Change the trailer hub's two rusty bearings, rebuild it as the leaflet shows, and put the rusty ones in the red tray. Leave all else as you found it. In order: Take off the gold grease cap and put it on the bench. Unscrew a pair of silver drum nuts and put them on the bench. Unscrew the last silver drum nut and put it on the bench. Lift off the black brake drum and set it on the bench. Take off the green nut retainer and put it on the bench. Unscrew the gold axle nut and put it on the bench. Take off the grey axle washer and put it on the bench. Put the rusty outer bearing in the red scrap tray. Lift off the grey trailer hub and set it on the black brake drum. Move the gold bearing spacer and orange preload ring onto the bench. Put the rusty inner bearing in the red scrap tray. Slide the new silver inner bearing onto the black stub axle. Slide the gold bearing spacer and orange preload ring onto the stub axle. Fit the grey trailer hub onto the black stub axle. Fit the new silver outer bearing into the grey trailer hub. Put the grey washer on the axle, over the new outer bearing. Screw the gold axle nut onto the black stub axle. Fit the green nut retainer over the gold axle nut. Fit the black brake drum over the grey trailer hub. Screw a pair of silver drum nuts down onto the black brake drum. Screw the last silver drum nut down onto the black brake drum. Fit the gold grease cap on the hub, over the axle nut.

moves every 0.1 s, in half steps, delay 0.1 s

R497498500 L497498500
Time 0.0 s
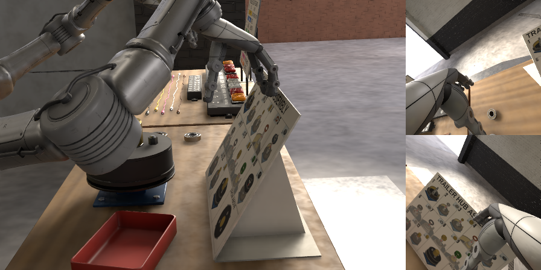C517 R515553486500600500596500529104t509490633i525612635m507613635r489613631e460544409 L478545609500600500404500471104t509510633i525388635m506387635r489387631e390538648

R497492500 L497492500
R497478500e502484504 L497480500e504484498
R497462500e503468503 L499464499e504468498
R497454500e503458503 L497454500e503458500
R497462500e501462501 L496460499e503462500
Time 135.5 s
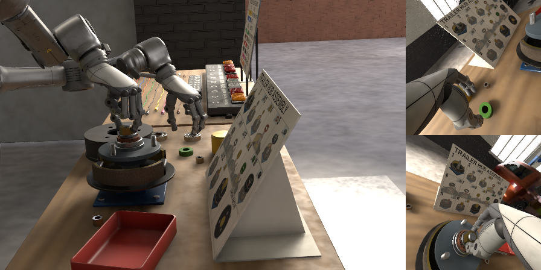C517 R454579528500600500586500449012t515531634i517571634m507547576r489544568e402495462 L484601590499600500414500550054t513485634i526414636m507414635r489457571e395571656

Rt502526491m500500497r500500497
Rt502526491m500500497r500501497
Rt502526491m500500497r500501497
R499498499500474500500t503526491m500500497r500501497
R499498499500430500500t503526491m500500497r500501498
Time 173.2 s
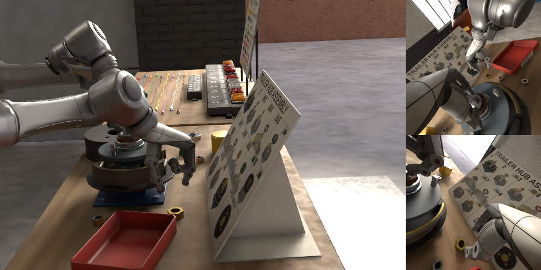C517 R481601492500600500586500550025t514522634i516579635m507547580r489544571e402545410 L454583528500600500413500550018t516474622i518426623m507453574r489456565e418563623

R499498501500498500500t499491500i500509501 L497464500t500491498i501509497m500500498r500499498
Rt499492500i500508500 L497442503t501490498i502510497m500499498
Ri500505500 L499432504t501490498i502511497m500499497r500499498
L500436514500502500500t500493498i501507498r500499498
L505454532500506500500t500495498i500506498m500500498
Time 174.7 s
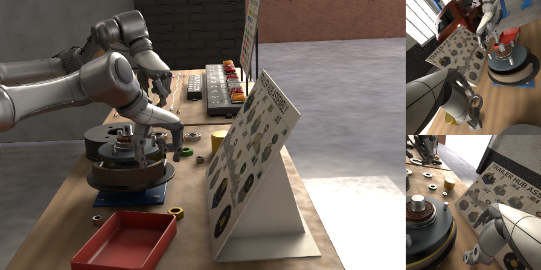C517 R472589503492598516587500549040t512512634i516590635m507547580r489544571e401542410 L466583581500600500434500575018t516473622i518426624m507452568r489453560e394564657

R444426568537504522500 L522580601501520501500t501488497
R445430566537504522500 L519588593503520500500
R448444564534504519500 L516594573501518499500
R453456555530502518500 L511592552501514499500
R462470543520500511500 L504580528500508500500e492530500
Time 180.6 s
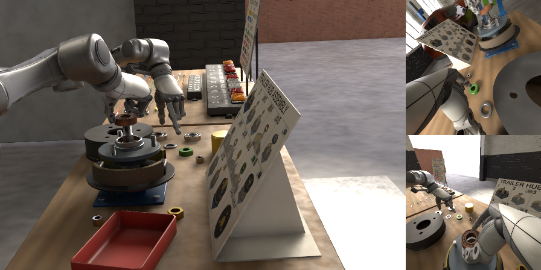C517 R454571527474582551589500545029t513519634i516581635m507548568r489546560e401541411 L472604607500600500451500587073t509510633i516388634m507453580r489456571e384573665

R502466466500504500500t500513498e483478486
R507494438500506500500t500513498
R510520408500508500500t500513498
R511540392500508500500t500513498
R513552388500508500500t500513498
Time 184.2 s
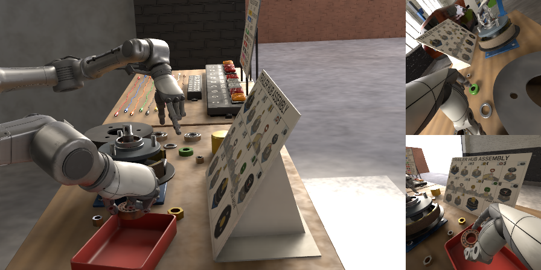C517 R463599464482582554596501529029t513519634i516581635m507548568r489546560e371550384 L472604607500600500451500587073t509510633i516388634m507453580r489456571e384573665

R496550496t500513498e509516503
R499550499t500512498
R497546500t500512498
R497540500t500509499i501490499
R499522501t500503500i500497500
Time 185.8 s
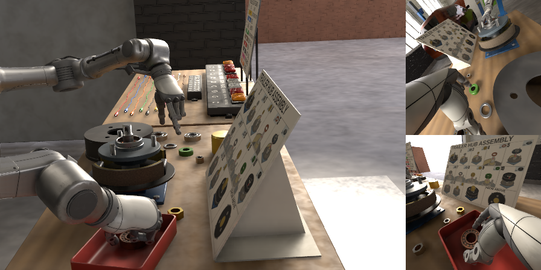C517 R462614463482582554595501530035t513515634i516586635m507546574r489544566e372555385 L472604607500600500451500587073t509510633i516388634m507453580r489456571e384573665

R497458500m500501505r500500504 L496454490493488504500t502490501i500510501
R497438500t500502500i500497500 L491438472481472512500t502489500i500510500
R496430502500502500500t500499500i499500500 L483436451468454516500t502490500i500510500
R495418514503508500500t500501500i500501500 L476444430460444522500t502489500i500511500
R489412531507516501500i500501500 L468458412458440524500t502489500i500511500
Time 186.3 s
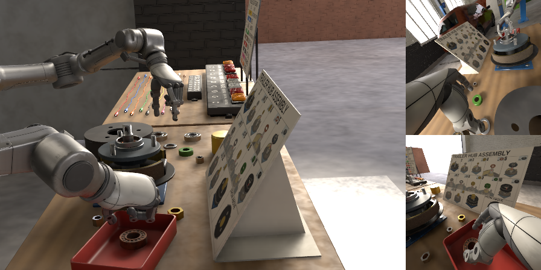C517 R462602464482582555596501529035t513515634i516585635m507547580r489544571e371551384 L470591599492598483431507572050t511495634i516404635m507453580r489456571e383570666

R483422561511522503500 L463472399458440524500t500497500i500502500
R477440588514526502500 L460482391458440524500t500493500i500506500m500500498r500500499
R472462608514528502500 L460488388458442524500t500499500i500502500m499500500r500500501
R469474617516528501500 L459490386460444522500t500497500i500503500
R472484608514524502500e550540523 L462490395464450518500i500502500m500500501r500500501
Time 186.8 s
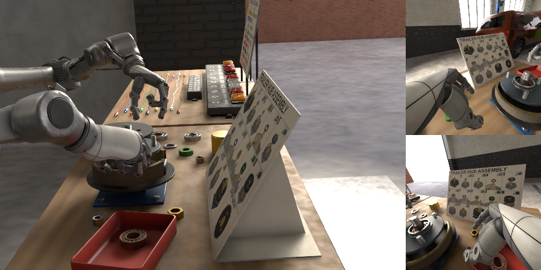C517 R458586484494576565600501508034t513516634i516586635m507547580r489544571e371546385 L460585571492583445403506524036t513486634i516414636m507453579r489457571e381574667

R474486594513520501500e553542528 L466488407469458515500t500494499i501507499m500500499r500500498
R481484573508514500500 L474486429478472512500t500501500i500500499m500499500r500500499
R484484551506508500500 L480488448487486507500t500500501i500498500
R491488527 L488490472t500502501m500500501r500500501
R495494511 L494494489
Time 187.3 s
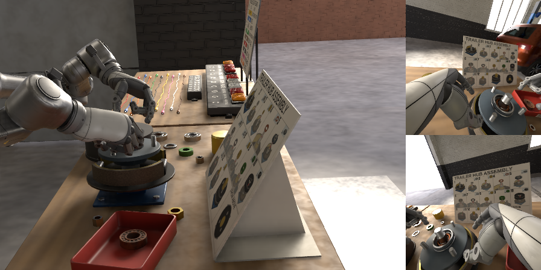C517 R453582503502571570600502495034t513516634i516586635m507547580r489544571e382554391 L454582551500571429400498497035t513485634i516415635m506453580r489456571e389584658

L497498500500500500500
hold
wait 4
L497500500
hold
L499500501
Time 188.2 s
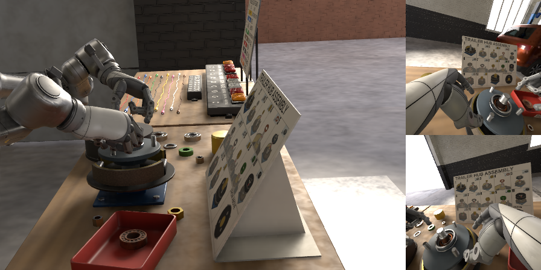C517 R453582504502571571600502495034t513516634i516586635m507547580r489544571e383554392 L454582551500571429400498497035t513485635i516414635m506453580r489456571e389585657

hold
hold
R499520504 L498520496
R499544510 L497542492
R499558516 L498556484
R499552521 L498552482
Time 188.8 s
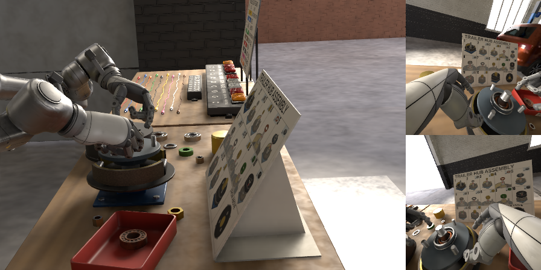C517 R453586505502571571600502495034t513516634i516586635m507547580r489544571e384558392 L454586550500571429400497497035t513485635i516414635m506453580r489456571e389588657

R498534523 L498536479
R496518524 L497516477
R495506523 L495504476
R495502523e516504512 L494500478
R495498517e515500514 L495498485t500500499
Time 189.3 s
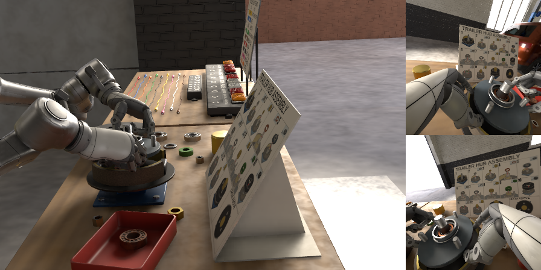C517 R453594510502571571600502495035t513515634i516587635m507547580r489544571e388566395 L454594545500571429400497497035t513485635i516413635m506453580r489456571e390595653

Rt500501500
Rt500504500i501496500m500500498r500500499 Lt500496499i501503500m500500499r500500499
Rm500500497r500500498 Lm500500498r500500498
Rm500500497r500500497 Lm500500497r500500497
R497490506m500500498 L496490496m500500497
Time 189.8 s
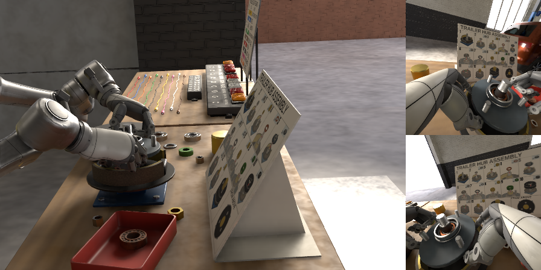C517 R453595511502571570600502495037t513514634i515588635m507547578r489544570e389566396 L454595544501571429400497497037t513486634i515412635m506453579r489456570e390595652

R497484506 L496486496
R496478504 L496478496
R494470506 L496472496
R494462506 L496464496
R494454506 L496456496
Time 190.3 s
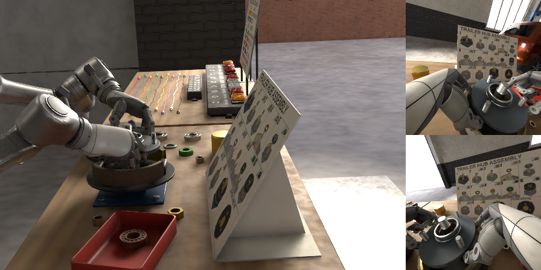C517 R453592511502571570600502495038t513513634i514588635m507547577r489544568e389565396 L454592544500571430400497497037t513486634i515412635m506453577r489456568e391594652

R496446504 L496446496
R497438506 L496438496
R497434506 L496434496
R494432506 L496434496
R494434506e503454506 L496436496e520456499
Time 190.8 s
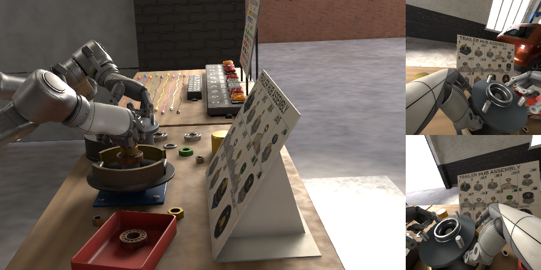C517 R454580512502571570600502495038t513513634i514587635m507547577r489544568e389557396 L454580544500571429400497497037t513486634i515412635m506453576r489456568e395587651

R494438506 L496438496
R493446510 L494446500
R492454517 L493454507
R488462533 L488464524
R483468553 L481468543
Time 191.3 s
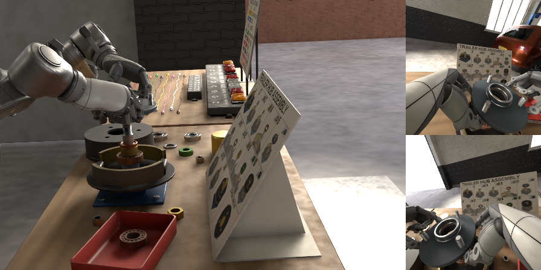C517 R453569513502571570600502495038t513513634i514588635m507547577r489544568e390548397 L453569545500571430400497497037t513486634i515412635m506453576r489456568e397577652

R476474571 L475476561
R472480584 L472482576
R468488591e561498572 L471490583
R468494594 L470494584
R468500594 L470500584
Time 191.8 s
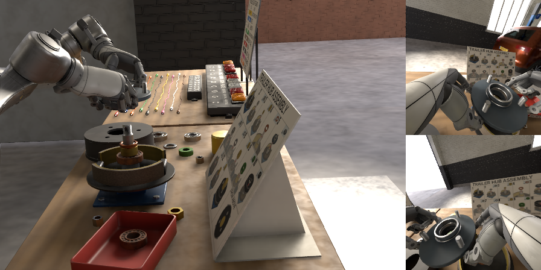C517 R448567531502571570600502495038t512513634i514587635m507547577r489544568e401547409 L448567563500571429400497497037t513486634i515412635m506453576r489456568e383573665

R470504593 L470504584
R468510591 L468510583
R468512591e548512589 L470514581
R468518589e542516589 L469518579
R470524587e538520588 L471524577
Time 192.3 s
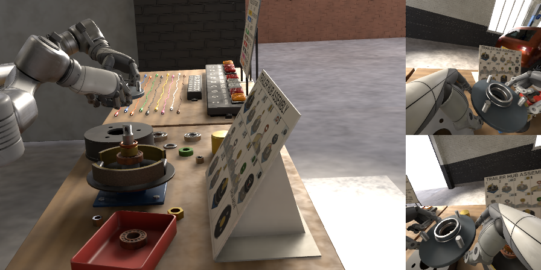C517 R441571554502571570600502495038t512513634i514588635m507547577r489544568e414550429 L442571586500571429400497497037t513486634i515412635m506453576r489456568e358568679

R471530583e531528593 L471532574
R474534580e528528587 L474536571e427520513
R475544573 L476542563e441536507
R479546563 L479548554
R481548549 L483550539
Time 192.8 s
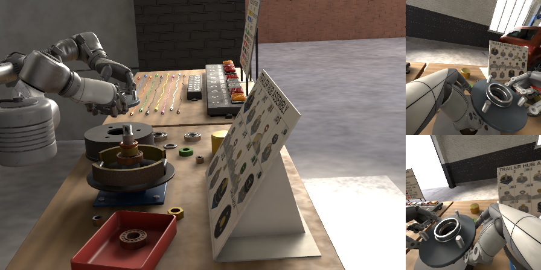C517 R435582573502571570600502495038t512513634i514588635m507547577r489544568e422557450 L436582605501570429400497497037t513486634i514412635m506453576r489456568e336570683

R485546536 L487546526
R488542522 L489542512
R492536514e499532518 L493536504
R495528509e499520510 L494526497
R496522504 L496520496
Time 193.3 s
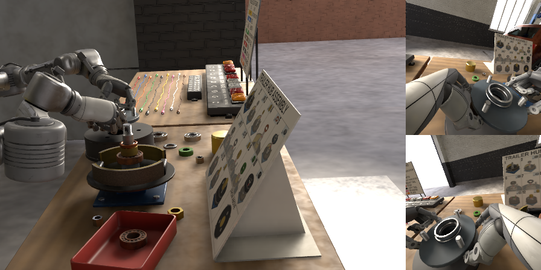C517 R433595580502571570600502495038t512513634i514588635m507547577r489544568e422568459 L434595612500570429400497497038t513486634i514412635m506453576r489456568e329579683

R496516502 L496518493
R496514502 L497514492
L497504492
hold
R497494503 L497494494
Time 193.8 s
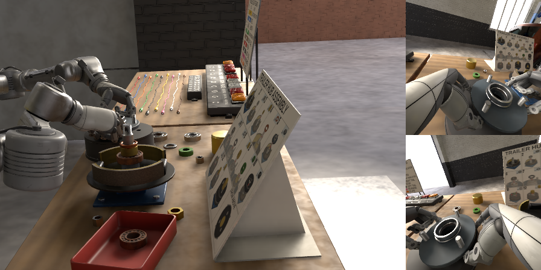C517 R433600580502571570600502495038t512513634i514587635m507547577r489544568e422572459 L434600612500571429400497497037t513486634i515412635m506453576r489456568e327582682

hold
R496492502m500500499 L498492496m500500499r500499499
R497490492t500502500i502499500m500499500 L497490506t500498500i501501500m500500501r500499500
R497484480t500498500i502503500m500500502r500500502 L498486517t499502500i501497500m500500502r500500502
R496468469t499495500i501506500m500500504r500500503 L498470528t499505500i501494500m500500504r500501504
R499450466t499494500i501506500e501460470 L498452531t499506500
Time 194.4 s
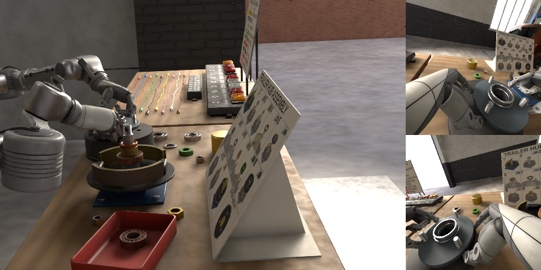C517 R433599578502571571600502495038t513513634i516588635m507547577r489544568e422572457 L434599614501570429400498497037t513486634i516412635m506453577r489456568e327581682

R499436475t499496500i500504500e502446477 L499436524
R500428486e503442489 L499428513
R498434493e503448497 L499432504
R498448496 L497444500
R497470497 L499468499
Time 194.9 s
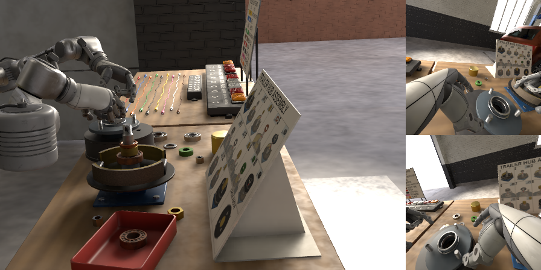C517 R433583573502571571600502495046t512508634i516594635m507547580r489544571e422560452 L434583619501571429400498497046t512492634i516407635m506453580r489457572e327575683

L499484499
hold
hold
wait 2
R498498496 L497498497
L498498496
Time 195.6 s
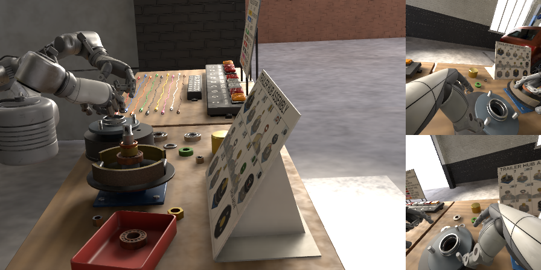C517 R433580573502571571600502495046t512508634i516594635m507547580r489544571e422557452 L434580619501570429400498497046t512492634i516407635m506453580r489457572e328573684

hold
L497496497
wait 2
Li500499500m500500501
Lt499504501i502494501m500499512
Lt498511501i505490501m499488535
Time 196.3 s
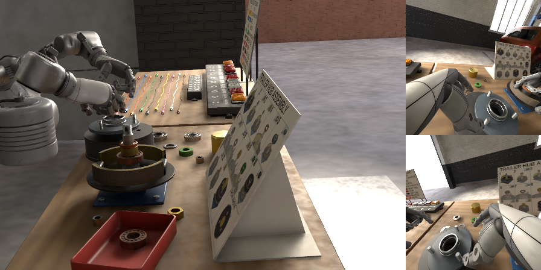C517 R433580573502571571600502495046t512508634i516594635m507547580r489544571e422557452 L434580619501570429400498497046t512492634i516406635m506453580r489457572e328573684

Lt498515500i506484500m499457550
Lt498514499i507490500m500442541
Li505492499m501448520
Lm501471503
hold
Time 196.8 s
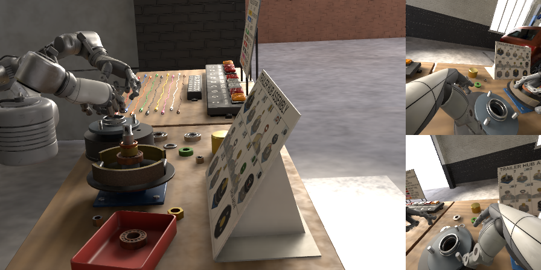C517 R433580573502571571600502495046t512508634i516594635m507547580r489544571e422557452 L434580619501570429400498497099t509510633i525389635m506399636r489457572e328573684

Lm501496500
R500486492499498499500 L501496484t500497500i500502500m500505500
R501464482496496499500 L506492462504502498500t501494501i500505500m500509500
R506448459490494499500 L512488432511508497500t501491501i500508500m500512500
R509446429482488496500e478430433 L517484409518512495500t502490500i501505498m500511500
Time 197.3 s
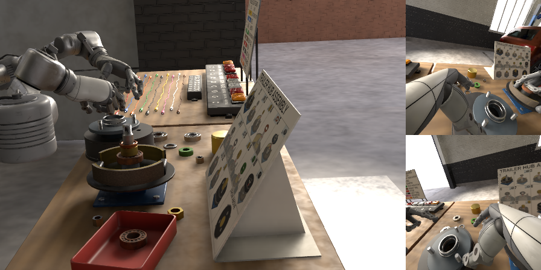C517 R434578571502572570600501496046t512508634i516594635m507547580r489544571e421555450 L434580616500571430400498497097t509507633i525394637m507393635r489457572e330571684

R516454408476484494500e467424413 L520482398524516492500t502489500m500511500e588450492
R516466399474482492500e459438406 L520480395525518491500t502489500i500504499m500511500e617516476
R517478401476482494500e454450412 L521482393527520489500t502489500i500507500m500511500e636548467
R519482396476480494500 L524482388528522491500t502490500i500510500m500505500e652536451
R518486385473480494500 L524480379531522491500t501496500i500510500m500504500e660516434
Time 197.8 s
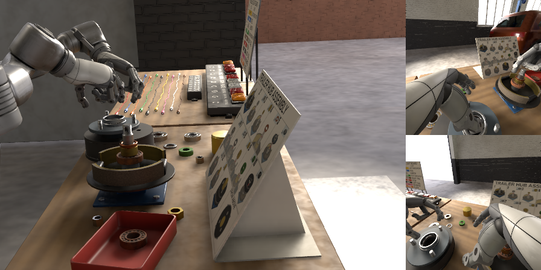C517 R437569549498584555600497509046t512508634i516594635m507547580r489544571e413539430 L440577592495584446401502512068t512491634i526403635m507410635r489457572e354565680

R518492376474482495500 L524478373532522489500t501497500i500505500
R521494376476484494500 L524478373532522489500t500501500i500501500m501500500
R521498379476484494500 L524480373532524489500t500498500i500501500m500501500r500500499
R520500381476484494500 L524480373532524489500t500500501r500500499
R518504379477484495500 L522480375532524489500t500499500
